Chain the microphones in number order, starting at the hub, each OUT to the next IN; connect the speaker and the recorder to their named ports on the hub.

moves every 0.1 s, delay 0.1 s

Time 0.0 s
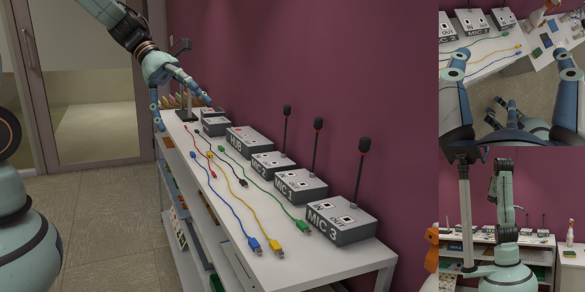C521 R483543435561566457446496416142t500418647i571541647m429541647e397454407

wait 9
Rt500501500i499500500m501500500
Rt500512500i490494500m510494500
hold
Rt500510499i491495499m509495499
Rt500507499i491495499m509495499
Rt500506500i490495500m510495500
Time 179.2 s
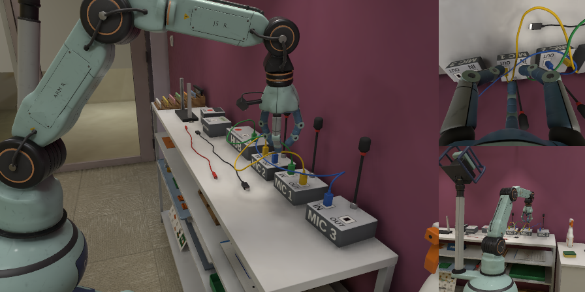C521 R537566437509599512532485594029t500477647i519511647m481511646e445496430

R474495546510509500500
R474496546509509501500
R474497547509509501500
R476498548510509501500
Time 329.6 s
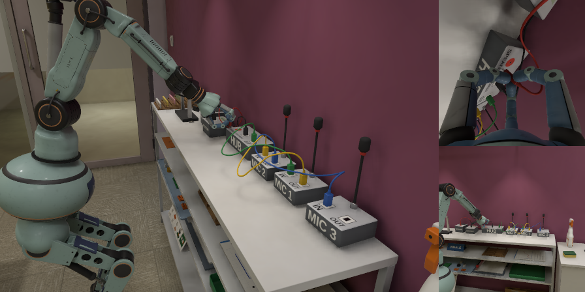C521 R512583543574565518562424521008t500489631i511505633m488505632e399489536

R498501500499503501500t500501500
R499501500
hold
Ri495499497
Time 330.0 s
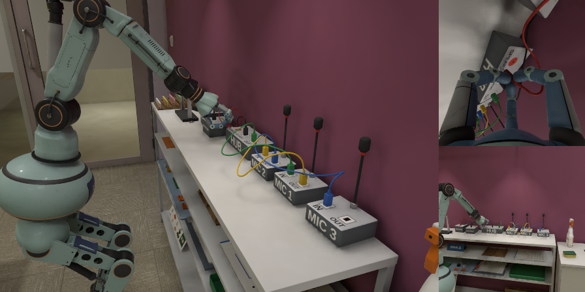C521 R511584542574566514563425519007t500489631i511505633m488505632e397488536

hold
hold
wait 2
R504500499507500501500
R508500499514501502500m505499497
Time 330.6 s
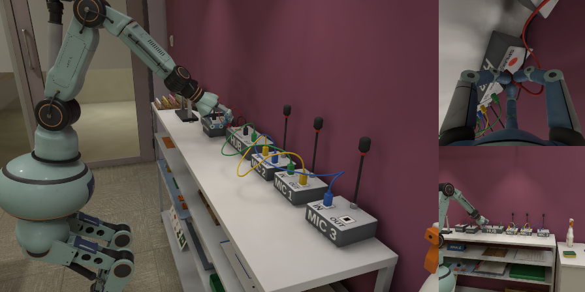C521 R511584542574565515563425518007t500490631i511505633m488505632e397488536

R510501499516500503500
R510500500514500503500
R511500501509500501500
R512500503i495500497
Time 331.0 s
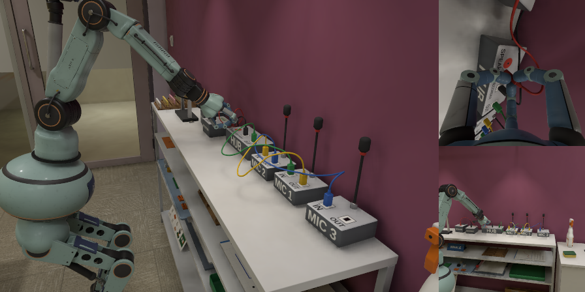C521 R515584542572564528566425501007t500490631i511505633m489505632e402491534

R512500503
R511499504498500500500
R508500505492500499500
R505500505486500497500i495499497
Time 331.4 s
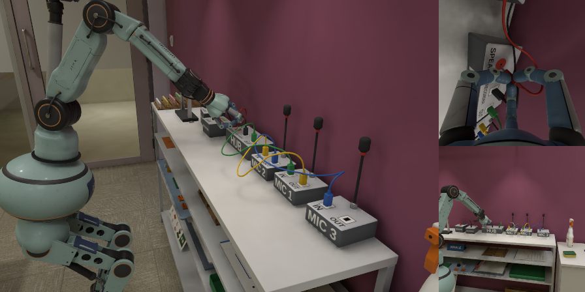C521 R520584544572564528566425503007t500490631i511505633m488505632e406493534

R502499505486500497500
R501499504488500498500
R501500503492500498500
R501500501496500499500
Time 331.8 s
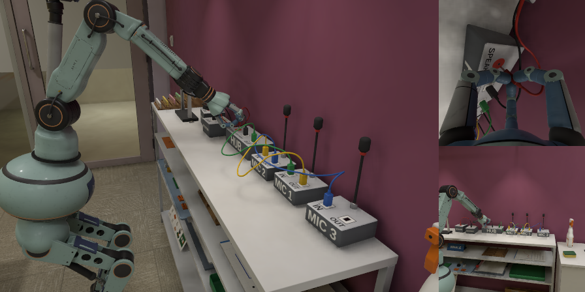C521 R522584545574565515563424517007t500490631i511505633m488505632e405492537

hold
hold
hold
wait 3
R499501501
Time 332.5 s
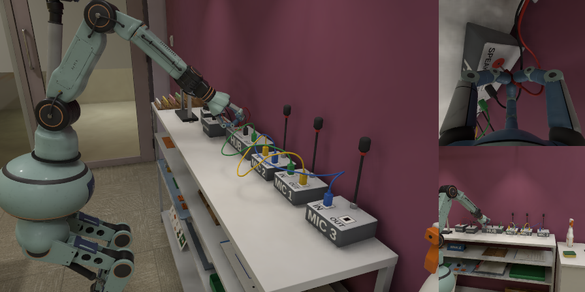C521 R522584545574565514563424519007t500490631i511505633m488505632e405492537

R497501502
R497501502
hold
hold
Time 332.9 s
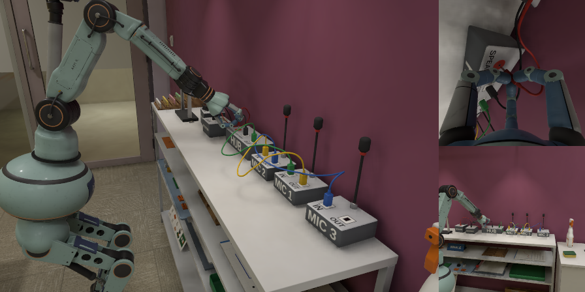C521 R521584546574565514563424519007t500490631i511505633m488505632e404492537

hold
R500501500
R500502500
R500502500
R500502500
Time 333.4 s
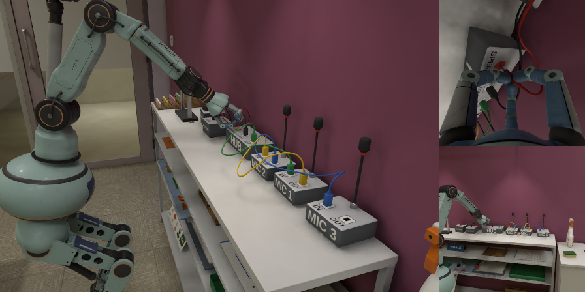C521 R521585546574565514563424519007t500490631i511505633m488505632e405492537

R500503500
hold
hold
R500501500
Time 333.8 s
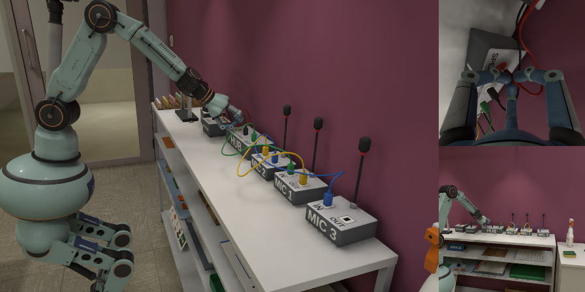C521 R521586546574565514563424519007t500490631i511505633m488505632e405492537

hold
hold
hold
R500500501500500501500t500502499i494498496m506498496
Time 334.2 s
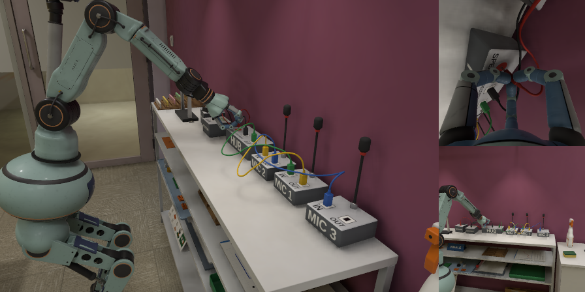C521 R521586546574565514563424519007t500490631i511505633m488505632e405493537

R500500500499500502500i493498496
R500500500499500502500
R500500500500500502500t500501500m507497496
R500500500500500503500
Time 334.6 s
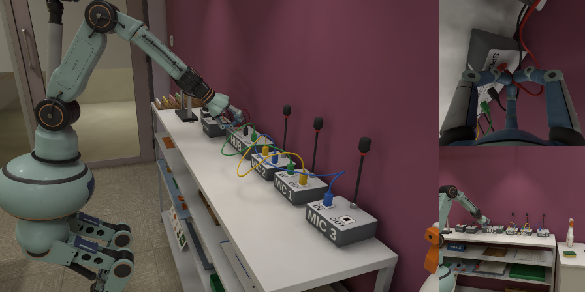C521 R521586546573567514565426519006t500491630i511505633m488505632e405493538

R500500499499500503500i493498496
R500500500499500503500
R500500500499500503500
R500500500500500503500
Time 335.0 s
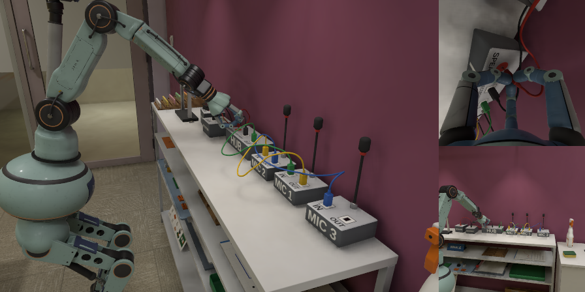C521 R521586546570571513568429520006t500491630i511505633m488505633e405493538

R500500500500500503500t500501500
R500500500499500503500
R500500500499500504500
R500500500499500506500
